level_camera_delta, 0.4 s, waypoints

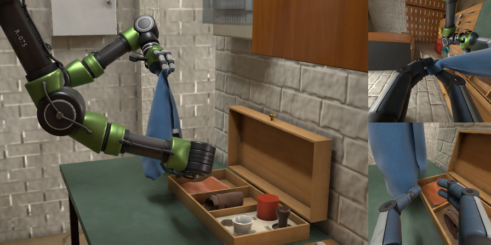R -5 421 1349, 13 25 96, 98 -16 -9, 32, tips 0 -25 145, 12 24 147, -12 24 147. L -49 169 1424, 35 17 -92, -6 98 16, 0, tips 0 3 145, 12 -1 146, -12 -2 146. Base. Camera 586, 0 23 97, 100 0 0

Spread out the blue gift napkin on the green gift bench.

R512504526499496499501t500500500i500500500m500500500 L500500500500500500500t500477486i500518490m500517490 B500500500
